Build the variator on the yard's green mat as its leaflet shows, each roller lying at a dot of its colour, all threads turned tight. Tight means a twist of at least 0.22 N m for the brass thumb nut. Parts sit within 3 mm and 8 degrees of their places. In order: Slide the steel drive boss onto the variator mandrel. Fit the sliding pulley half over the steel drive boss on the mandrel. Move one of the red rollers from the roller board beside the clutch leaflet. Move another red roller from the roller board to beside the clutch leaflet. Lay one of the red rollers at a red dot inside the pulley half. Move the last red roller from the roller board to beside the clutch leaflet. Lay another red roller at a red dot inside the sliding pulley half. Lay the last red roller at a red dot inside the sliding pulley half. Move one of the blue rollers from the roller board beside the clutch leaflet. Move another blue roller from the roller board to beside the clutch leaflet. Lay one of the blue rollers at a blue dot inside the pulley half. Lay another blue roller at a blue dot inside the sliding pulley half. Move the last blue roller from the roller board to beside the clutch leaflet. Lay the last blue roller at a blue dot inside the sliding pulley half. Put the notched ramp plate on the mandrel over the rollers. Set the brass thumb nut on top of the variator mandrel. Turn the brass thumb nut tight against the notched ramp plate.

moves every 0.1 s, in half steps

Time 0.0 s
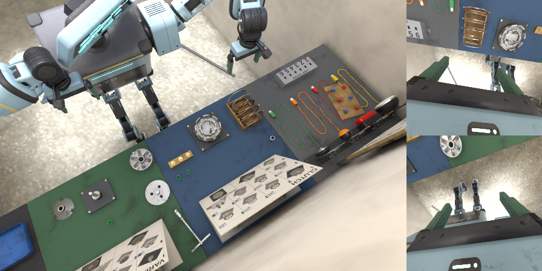C568 R387681356500600499411500454110e324642315 L536684400500600500411500455110e520640475

hold
hold
L502502502
L502504506498498502500
L504506508498494502500
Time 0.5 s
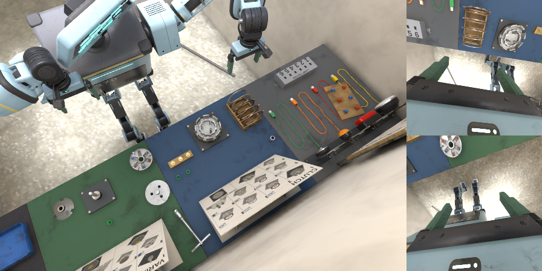C568 R387681356500600499411500454110e324642315 L537684401499600499411499454110e521641475

L506508512498492504500
L506510514496492504500
L508514514496492504500
L508518516496490506500
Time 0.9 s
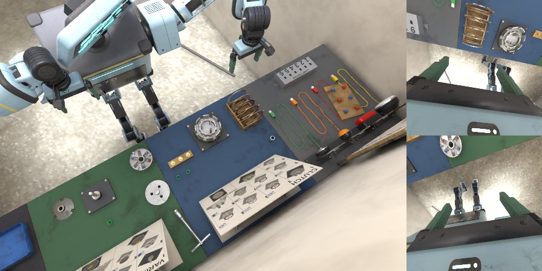C568 R387681356500600499411500454110e324642315 L538687404496600496415494448110e521645479

L506520516496490508500
L504524512496490510500
L502528510496490510500e512546514
L500530506496492510500e514552510
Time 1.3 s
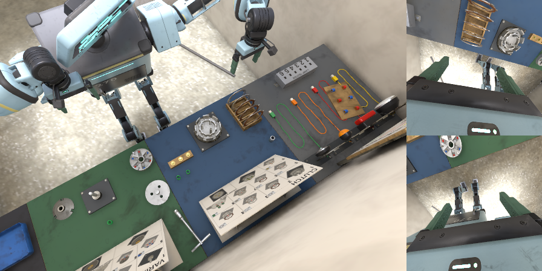C568 R387680356500600499411500454110e324642315 L539692406490599492419487443110e523654483

L498532500496492510500e514552506
L494532494496492510500e514554502
L490532486496496510500e516554494
L486532480496498512500e518556486
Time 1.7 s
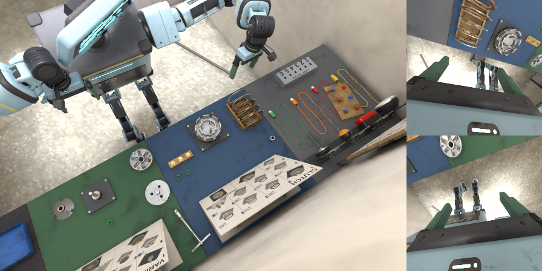C568 R387681356500600499411500454110e324642315 L538699405482598488424479439110e527666483

L482530474498500510500e520552476
L478528468500502508500e522550470
L474524462500502508500
L472520458500504506500
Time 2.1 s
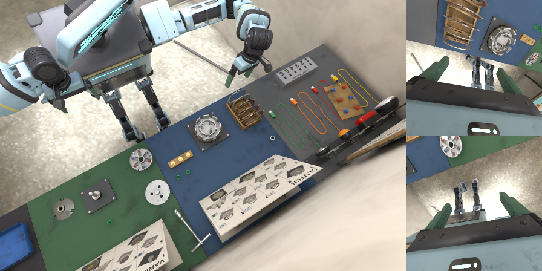C568 R387681356500600499411500454110e324642315 L533705398475596487425472440110e531677476

Re498500500 L470514454500508502500e518532452
L466508452500508500500e518520448
L464502448502510498500e518514442
L466500450504510496500e516508438
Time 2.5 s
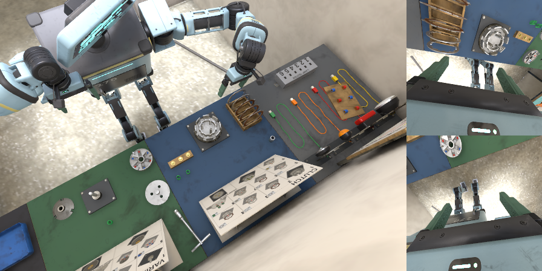C568 R387681356500600499411500454110e324642315 L526708387474596491421473445110e535682465

L468496454504508494500e512500444
L468492458502508492500e510494446
L470490462502510490500e506486446
L474488466504508488500e504482446
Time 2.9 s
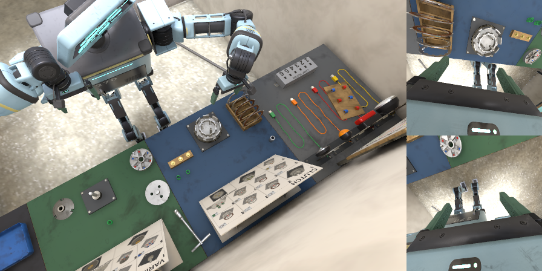C568 R387680356500600499411500454110e324642315 L519706378480598495416480450110e537681452

L476484468504506486500e504478456
L478488472504506486500e502480458
L482482476502506486500e500478464
L484484480502506488500e498474468
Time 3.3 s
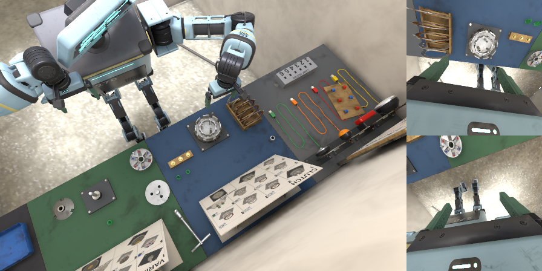C568 R387680356500600499411500454110e324642315 L514703372490600498412491453110e537676442

L486488484502504488500e498478474
L488486484500502488500e498476476
L492490488502502490500e498484480
L494492492502502494500e498488484
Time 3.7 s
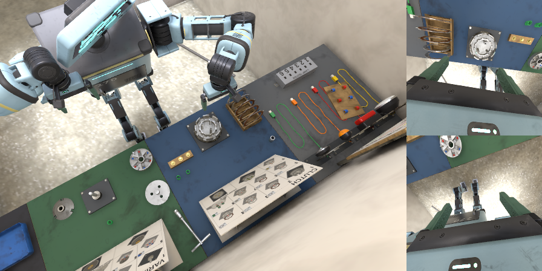C568 R387681356500600499411500454110e324642315 L512700369498600500411498455110e537671437

L496494494500502496500e496490490
L498496496500500496500e498492496
hold
hold
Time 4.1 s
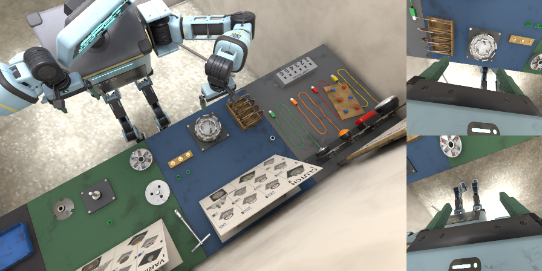C568 R387681356500600499411500454110e324642315 L512700368500600500411500455110e536670435

L500498500
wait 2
B500501500
B501504501
B502507502
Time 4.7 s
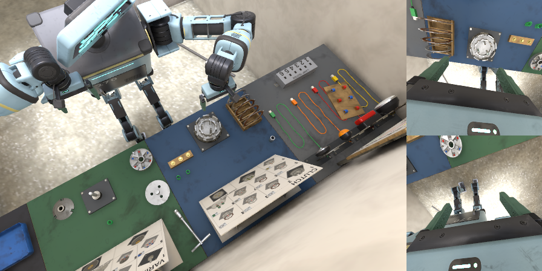C568 R387681357500600499411500454110e325642316 L512699368500600500411500455110e537670436

B504511502
B505514503
B505517504
B506520504
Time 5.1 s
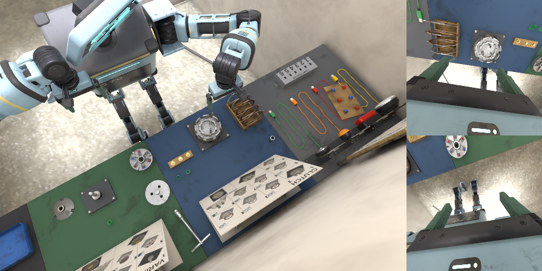C568 R394681357500600500412500453110e332642316 L519699370500600500411500454110e543670438

B507523504
B507526505
B508527506
B509530507
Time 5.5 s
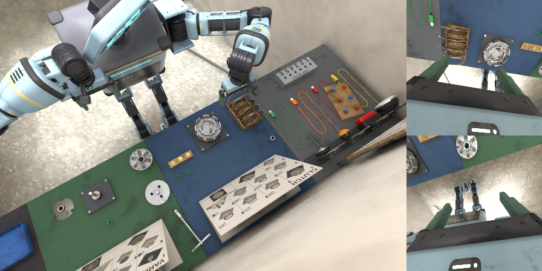C568 R407681360500600499412500452110e345642317 L531699374500600500412500453110e554670442

B510532507
B510534507
B510535508
B511536508
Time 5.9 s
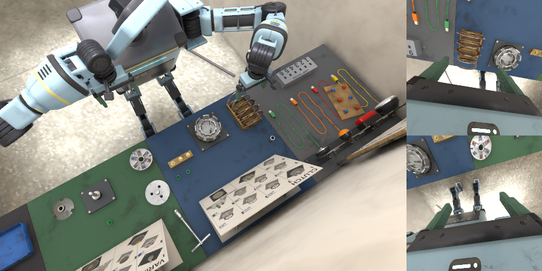C568 R424681363500600499413500450110e363642319 L548699380500600500413500451110e569670449

B511537508
B511538508
B511538508
B512538508
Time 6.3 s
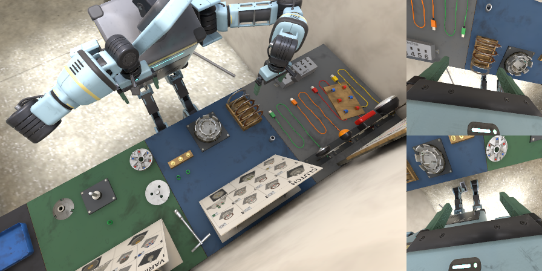C568 R443681367500600499415500448110e383642321 L566699388500600500414500448110e586670457

B512539508
B511538508
B511537508
B511536508
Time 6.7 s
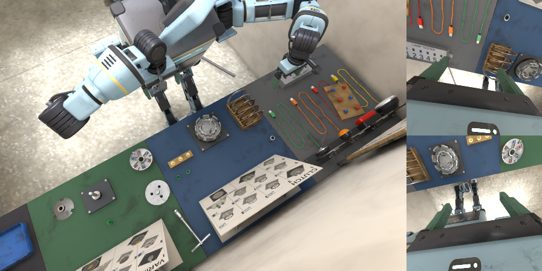C568 R462681371500600499416500446110e403642324 L585700395500600500416500446110e603670465

B510535508
L500500500 B510533507
B509531506
B508529506
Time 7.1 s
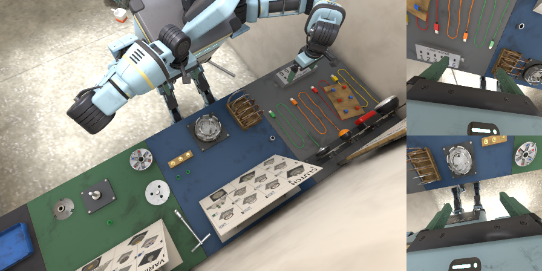C568 R478681376500600499417500444110e421642328 L601700402500600500417500445110e617670472

B508527506
B508524505
B507521505
B506519504
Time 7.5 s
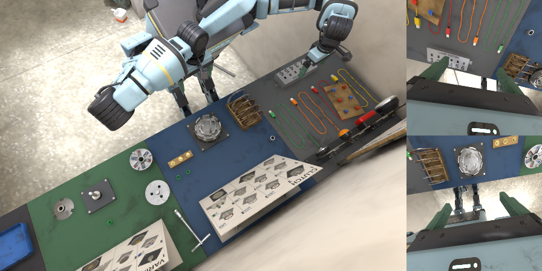C568 R491681379500600499418500443110e434642330 L613700408500600500418500443110e628670478

B504516503
B503513503
B503509502
B502506501
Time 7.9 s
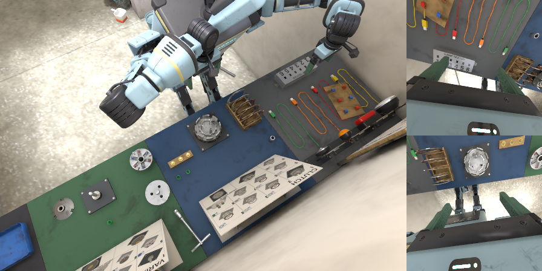C568 R497680382500600499419500442110e441642332 L619699411500600500418500442110e633670481

hold
hold
hold
hold
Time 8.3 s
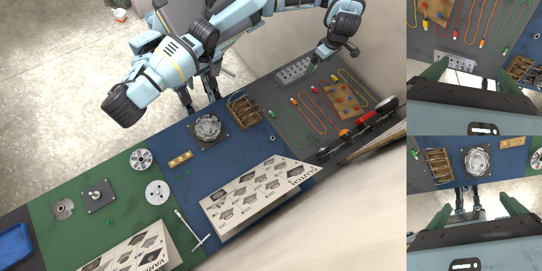C568 R497681382500600499419500442110e441642332 L619699411500600500418500442110e634670482

hold
hold
hold
R514510494500508500497
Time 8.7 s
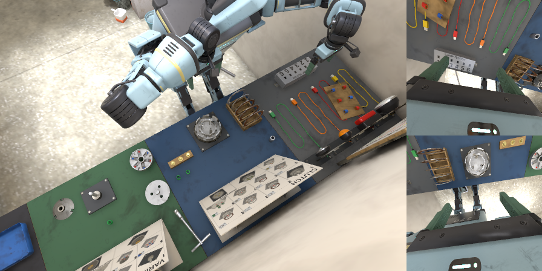C568 R497681382500600499419500442110e441642332 L619699411500600500418500442110e634670482

R532520488500518500500
R554532482500528500492
R570544476500538500484
R578550472500544500500e552506498
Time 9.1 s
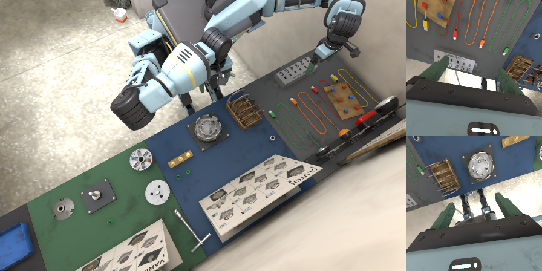C568 R508687378499600500408499460091e449644331 L619699411500600500418500442110e634670482

R582552470498548498492e554506500
R584552470498548498500e558510502
R586554470500548498491e558514502
R586552470500548498500
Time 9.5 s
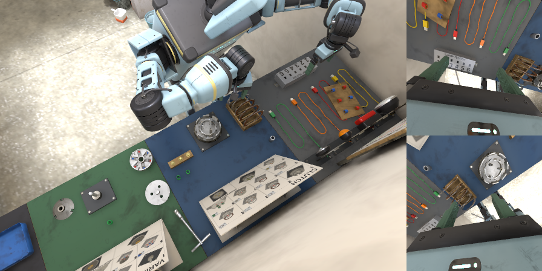C568 R527699371500600500400500495074e462646331 L619700411500600500418500442110e634670482

R586554470498548498492
R586554470498548500500
R584552470500548498492
R586552470500548498500
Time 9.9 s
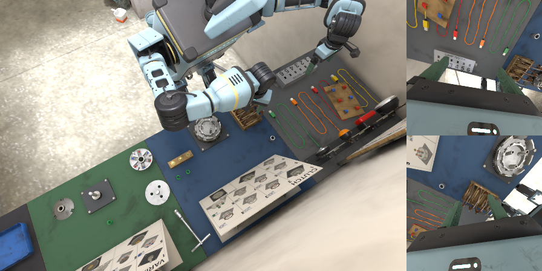C568 R546710365499600500405499532058e477651333 L619699411500600500418500442110e634670482

R586554470500546498493e566526520
R582556470498542498500e566526524
R580560472498538498497e566534526
R574566474500530498500
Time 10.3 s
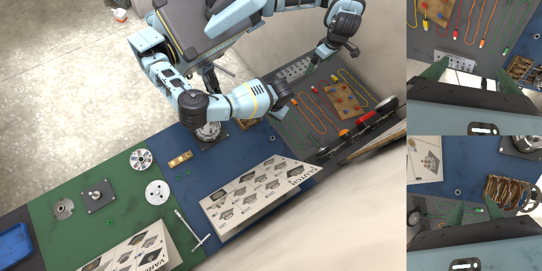C568 R564723359499600500420499560048e491658338 L619699411500600500418500442110e634670482

R568572476500520498500
R560572478498510498500
R552570482
R538554488
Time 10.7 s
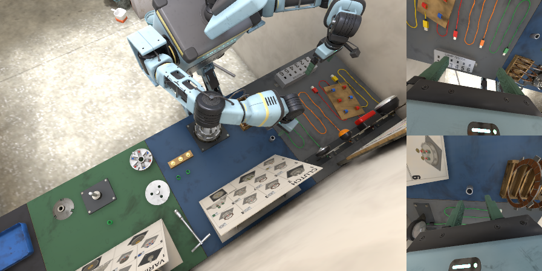C568 R578739354499600500427499568048e503669344 L619699411500600500418500442110e634670482

R524536492500500498500
R512516496
hold
R500500500
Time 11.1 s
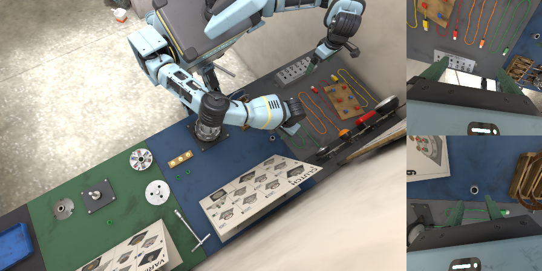C568 R581743353500600500427500568048e506673346 L619699411500600500418500442110e634670482

hold
hold
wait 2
R492518494
R484534490
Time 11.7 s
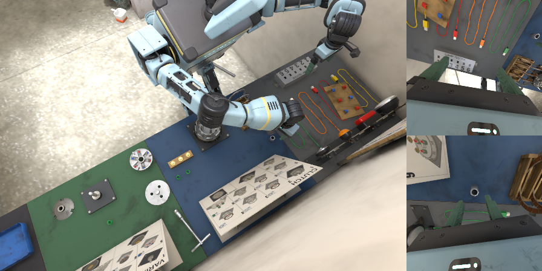C568 R580746352500600500427500568048e505674345 L619699411500600500418500442110e634670482

R486540492
R492536494
R496532498
R500526500
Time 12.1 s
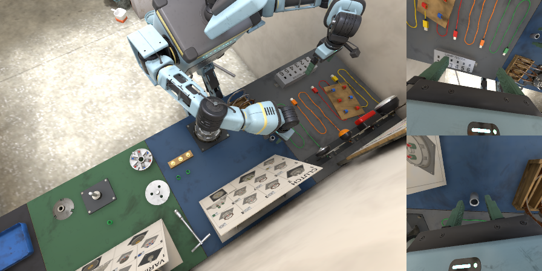C568 R578754351500600500427500568048e504678344 L619699411500600500418500442110e634670482

R500522500
R500520500
hold
hold
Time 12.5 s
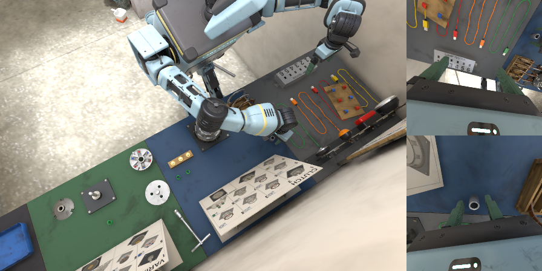C568 R578757351500600500427500568048e505680344 L619699411500600500418500442110e634670482

R500500500500502500460
R500500500500502500460
R500500500500500500460
R500500500500498500466
